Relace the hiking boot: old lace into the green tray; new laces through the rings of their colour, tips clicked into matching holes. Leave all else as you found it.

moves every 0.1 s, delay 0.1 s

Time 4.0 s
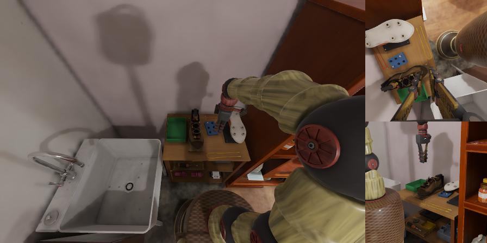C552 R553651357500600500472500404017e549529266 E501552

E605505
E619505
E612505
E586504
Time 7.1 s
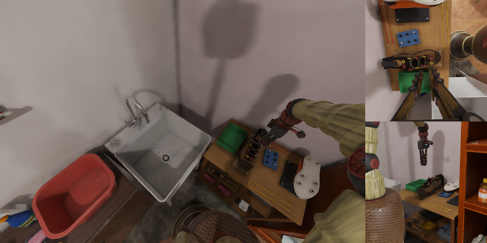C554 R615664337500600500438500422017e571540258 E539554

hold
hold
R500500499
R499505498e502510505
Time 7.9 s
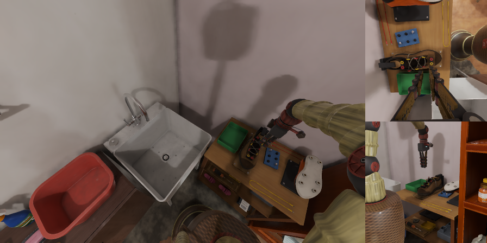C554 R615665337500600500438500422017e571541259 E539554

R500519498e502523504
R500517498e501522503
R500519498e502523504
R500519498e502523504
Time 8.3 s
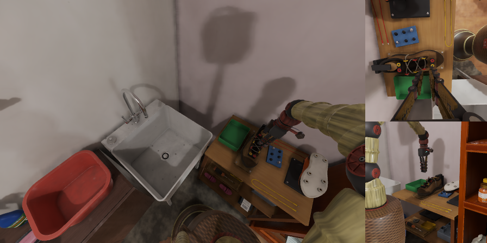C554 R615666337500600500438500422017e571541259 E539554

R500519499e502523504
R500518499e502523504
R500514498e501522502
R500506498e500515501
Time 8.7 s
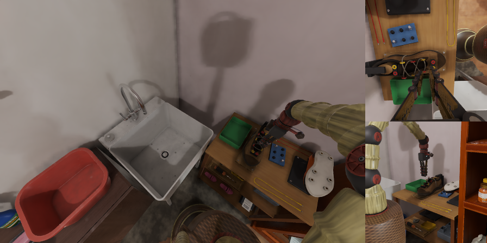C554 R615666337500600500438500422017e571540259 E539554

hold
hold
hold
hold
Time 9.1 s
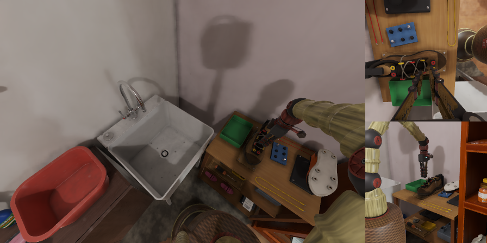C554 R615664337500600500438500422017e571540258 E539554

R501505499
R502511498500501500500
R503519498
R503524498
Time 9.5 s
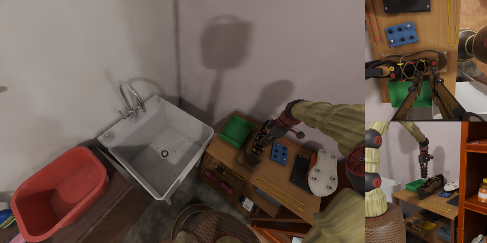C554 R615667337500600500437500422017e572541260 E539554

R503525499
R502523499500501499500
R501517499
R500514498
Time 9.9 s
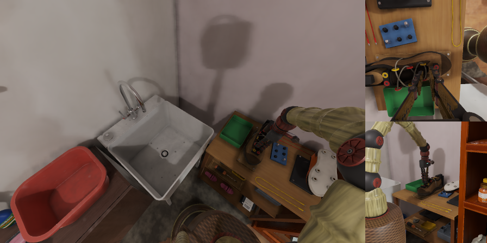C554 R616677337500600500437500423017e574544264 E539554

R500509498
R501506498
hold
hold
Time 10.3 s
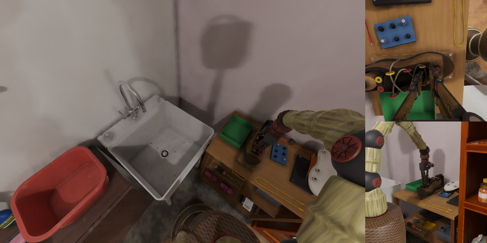C554 R616682336501600499436500423017e575546266 E539554

R500498499500500500483
hold
hold
hold
hold
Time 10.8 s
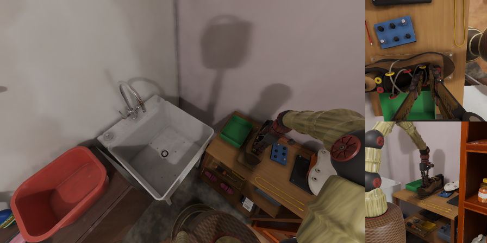C554 R617682336501600499436500423016e576547266 E539554

hold
hold
hold
hold
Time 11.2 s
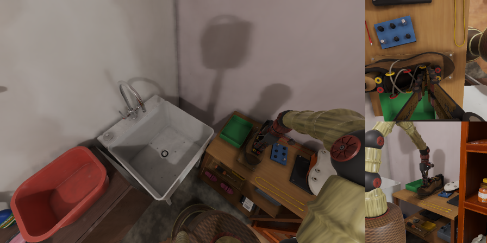C554 R617682337501600499436500423001e575546266 E539554

hold
R500495498
R500490498
R500480499
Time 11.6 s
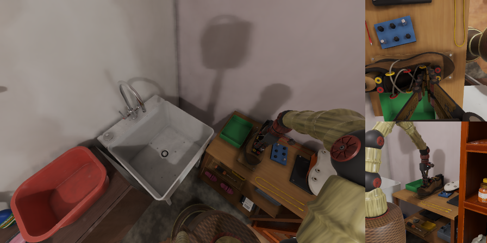C554 R617682336501600499436500423001e575546266 E539554

R499472499
R499462499
R499454499
R500447500
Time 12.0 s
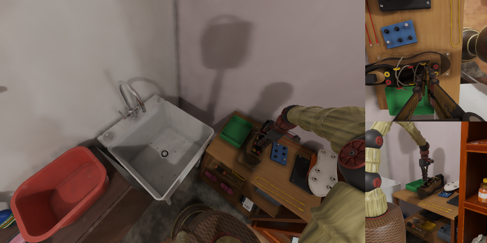C554 R616672336501600499436500423001e573542261 E539554

R499445500
R499444499
R499444499
R499443500
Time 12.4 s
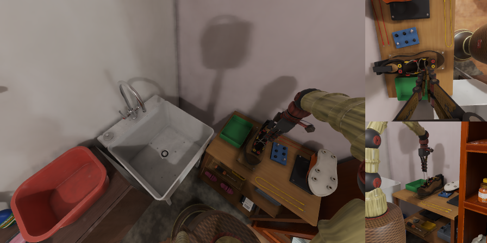C554 R616650337501600500436500423001e568536254 E539554

R499444502500502501500
R499445509500507501500
R499448516500512500500
R497458526500519500500
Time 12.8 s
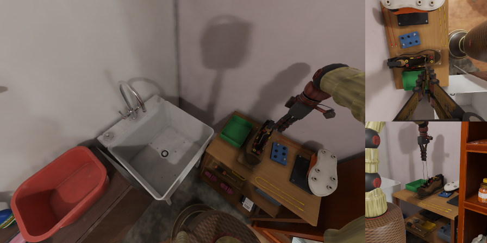C554 R616630338500600500435500424001e566533250 E539554

R495469534500524500500
R491484541500527501500
R489496545500529501500
R487505544500529500500
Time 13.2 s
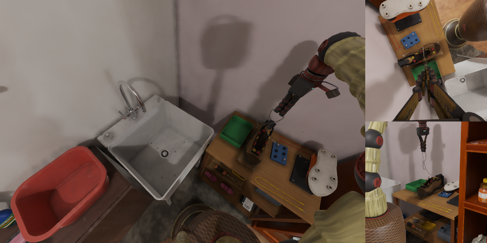C554 R613613352501600500414500450001e567536258 E539554

R488506541501527500500
R490505530501520500500
R494502518501513500500
R498500507501507500500
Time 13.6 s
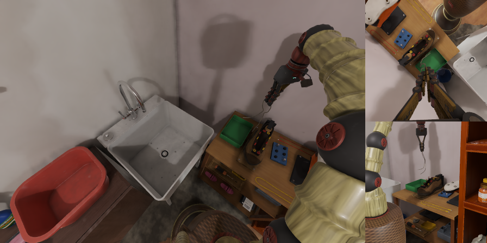C554 R609615369500600499401500484001e569543271 E539554

R500499501
hold
hold
hold
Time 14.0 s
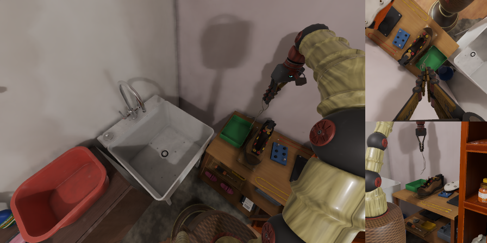C554 R608616371500600499400500491001e569544274 E539554

hold
hold
hold
hold
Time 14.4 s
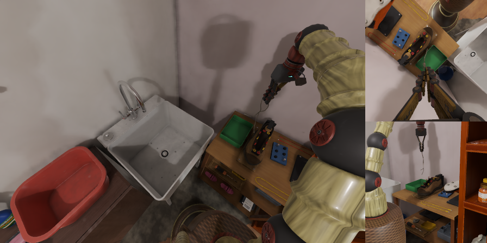C554 R608616371500600499400500490001e569544274 E539554

hold
hold
hold
hold
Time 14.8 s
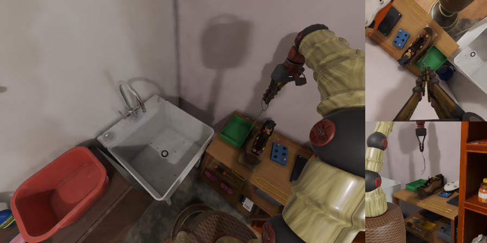C554 R608616371500600499400500490001e569544274 E539554

hold
hold
hold
hold
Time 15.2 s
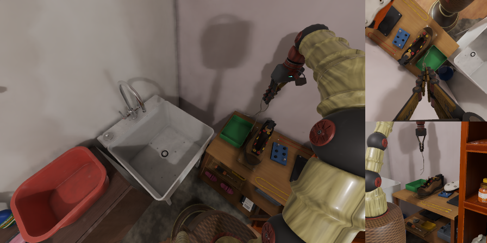C554 R608616371500600499400500490001e569544274 E539554

hold
hold
hold
hold
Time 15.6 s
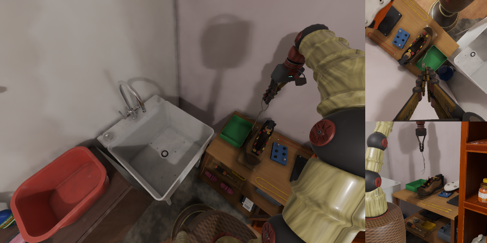C554 R608616371500600499400500490001e569544274 E539554

hold
hold
hold
hold
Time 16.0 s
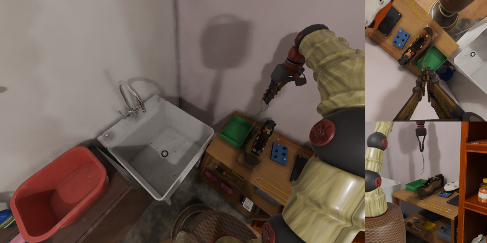C554 R608616371500600499400500490001e569544274 E539554

hold
hold
hold
hold
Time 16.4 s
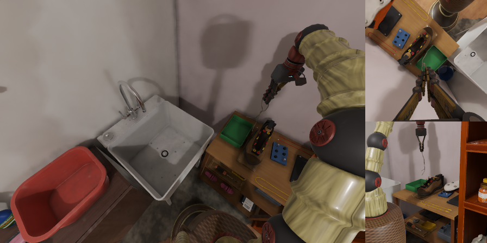C554 R608616371500600499400500490001e569544274 E539554

hold
hold
hold
hold
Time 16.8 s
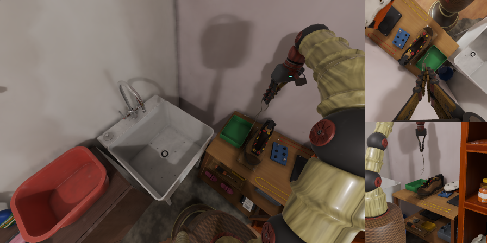C554 R608616371500600499400500490001e569544274 E539554

hold
hold
hold
hold
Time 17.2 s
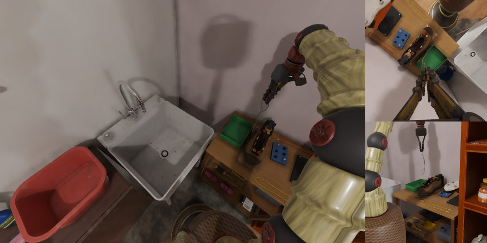C554 R608616371500600499400500490001e569544274 E539554

hold
hold
hold
hold
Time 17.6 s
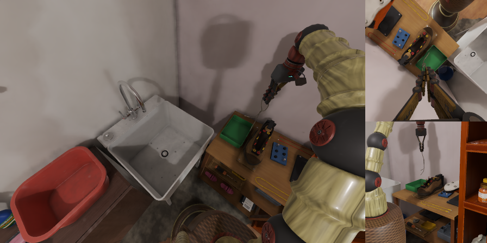C554 R608616371500600499400500490001e569544274 E539554

hold
hold
hold
hold
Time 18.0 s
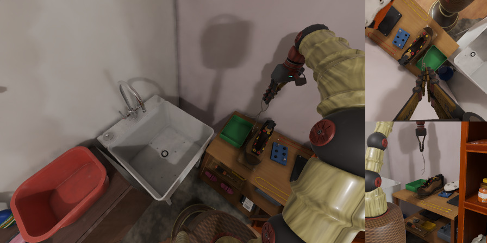C554 R608616371500600499400500490001e569544274 E539554

hold
hold
hold
hold
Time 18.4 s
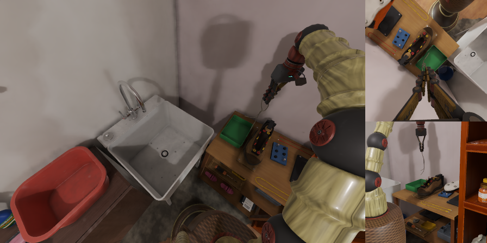C554 R608616371500600499400500490001e569544274 E539554

hold
hold
hold
hold
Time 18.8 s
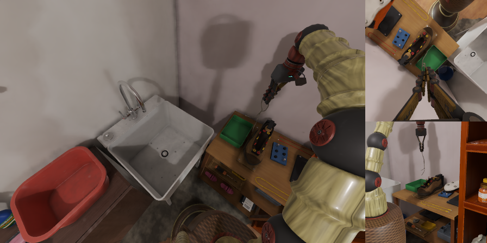C554 R608616371500600499400500490001e569544274 E539554

hold
hold
hold
hold
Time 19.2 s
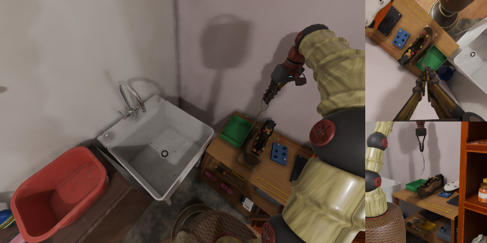C554 R608616371500600499400500490001e569544274 E539554

hold
hold
hold
hold
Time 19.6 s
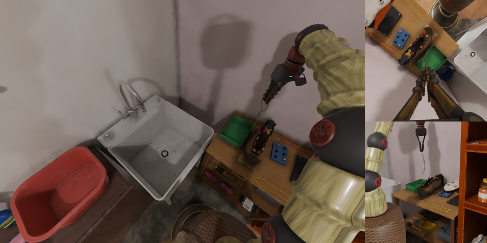C554 R608616371500600499400500490001e569544274 E539554

hold
hold
hold
hold
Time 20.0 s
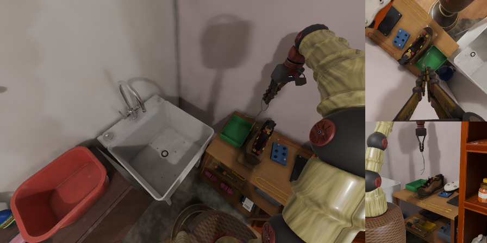C554 R608616371500600499400500490001e569544274 E539554

hold
hold
hold
hold
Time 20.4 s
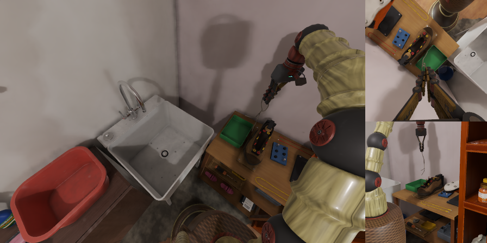C554 R608616371500600499400500490001e569544274 E539554

hold
hold
hold
hold
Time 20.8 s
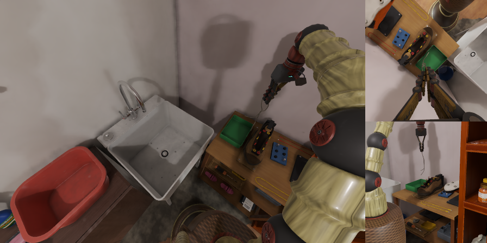C554 R608616371500600499400500490001e569544274 E539554

hold
R499505503500505500500
R497514509500511500500
R495530519500520500500
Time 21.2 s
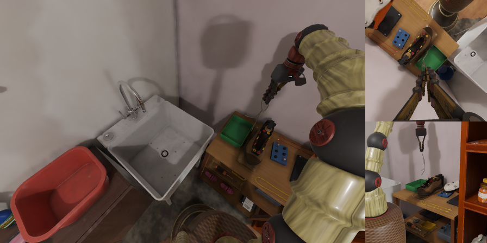C554 R608616372500600500400500493001e569545274 E539554

R494540525501527500500
R494548524500526500500
R495548518501521500500
R497548509501513500500
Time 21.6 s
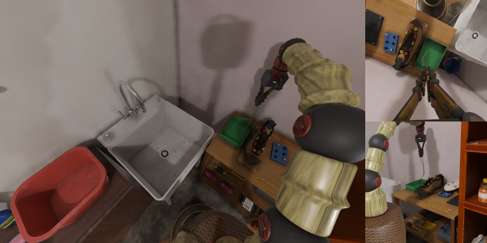C554 R606632381500600499403500525001e570552283 E539554

R499546502501506500500
R500545500
R499544503
R499543506
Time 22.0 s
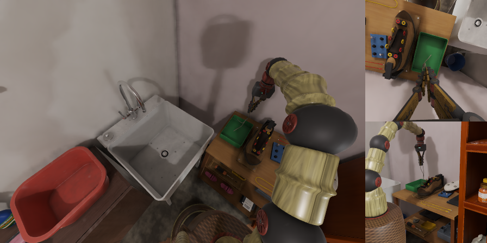C554 R605652385500600499407500537001e571558288 E539554

R499542507
R501539505
R504537501
R508535497
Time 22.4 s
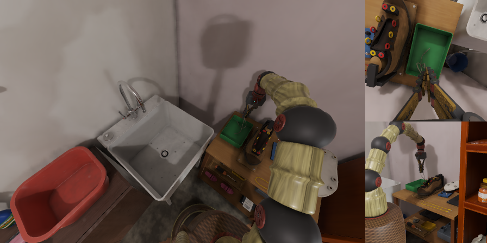C554 R605671387500600499407500536001e573566294 E539554

R510535493
R509533493
R507530493
R504528494
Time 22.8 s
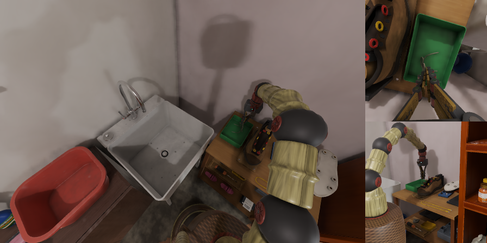C554 R608686386500600499407500536001e576571297 E539554

R502525495
R501517496
R500511496
hold
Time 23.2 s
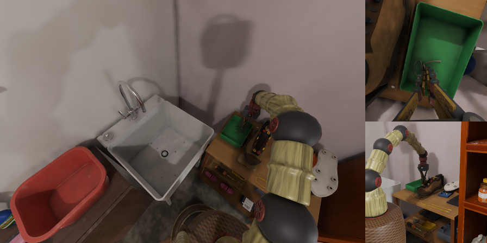C554 R609697384500600499407500536001e577576299 E539554

R500500498
hold
hold
R500498499500500500528
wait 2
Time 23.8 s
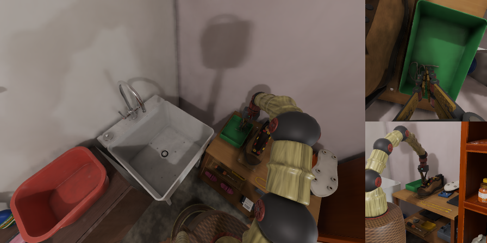C554 R609699384500600499407500536001e577576299 E539554

hold
hold
hold
hold
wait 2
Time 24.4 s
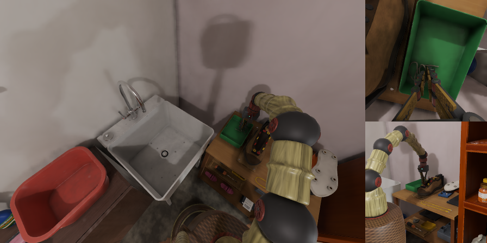C554 R609698384500600499407500536009e577576299 E539554

hold
hold
hold
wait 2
R500492499
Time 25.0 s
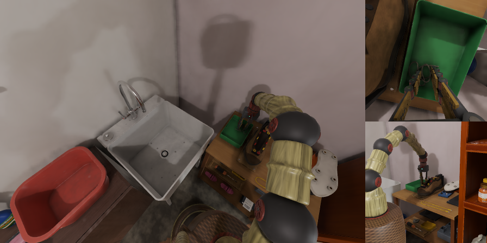C554 R609698384500600499407500536029e577576299 E539554

R500484499
R500471499
R500462498500501500493
R503454497500503500500
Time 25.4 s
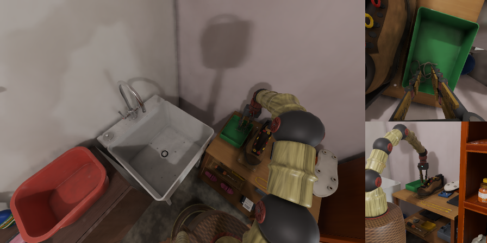C554 R609691384500600499407500537029e577573297 E539554

R507452495500507500500
R515449493500513500500
R521450490500520500500
R528451488500525500500
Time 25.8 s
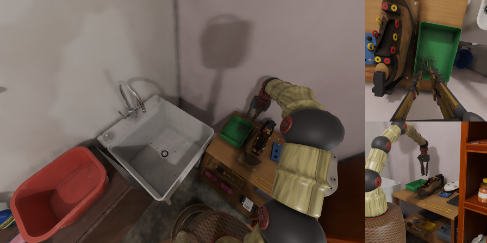C554 R614671383500600500413501549022e576565292 E539554

R533456485500528500500
R540466483500529500500
R546479480500528500500
R551490478500528500500
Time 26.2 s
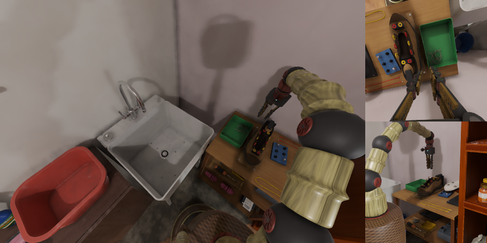C554 R628656377500600500439500579022e581560286 E539554

R554495476500528500500
R555496476500529500500
R554499475500529500500
R550507477500528499500
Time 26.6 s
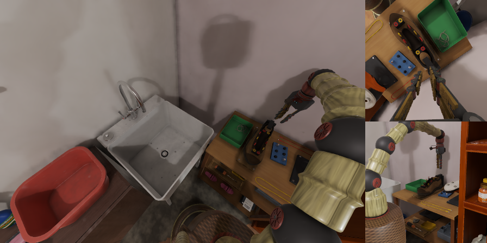C554 R650654368499600500476500597022e591562283 E539554

R544516480500528499500
R536530484500528499500
R529542487500528499500
R524550488500528499500
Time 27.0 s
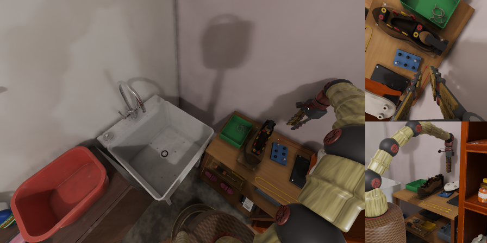C554 R667663361500600500517500599022e600568282 E539554

R522552489500528499500
R518550491500525499500
R515546492501522500500
R509539494501516500500
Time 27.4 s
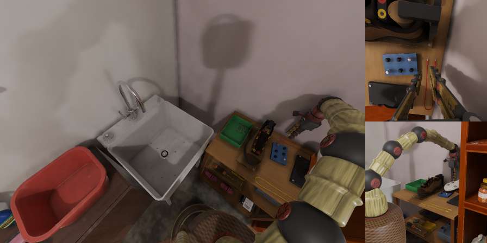C554 R676685357500600499552501585022e608578284 E539554

R504530496501510499500
R500519499500505499500
R499512499
hold
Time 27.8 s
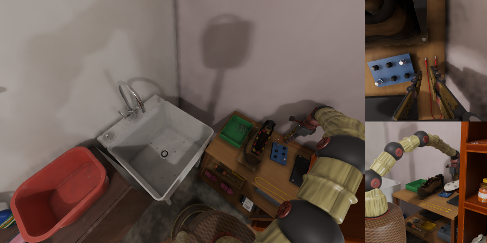C554 R678697356500600499564501577022e611585285 E539554

R500500499
hold
hold
hold
hold
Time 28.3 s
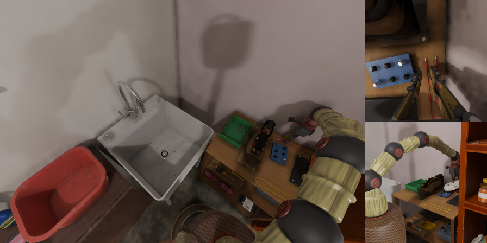C554 R678698356500600499563501577022e612586285 E539554

R499498499
hold
hold
R499498499
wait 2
R498501501500499500496
R496504503500497500500
R495508505500494500500
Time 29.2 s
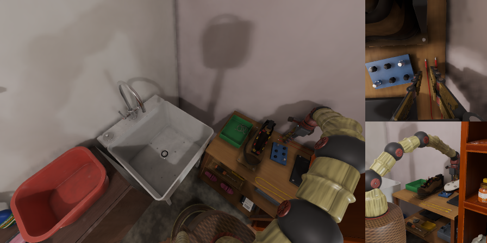C554 R677698357500600499563501578022e611586286 E539554

R495510505501494500500
R496510503501496500500
R497507500500498500500
R499504499
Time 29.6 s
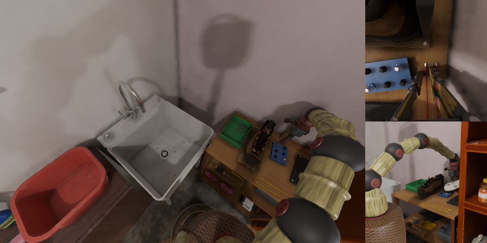C554 R676702358500600500557500582018e611589287 E539554

R500502499
hold
hold
R500502498500500500491
R500502498500500500491
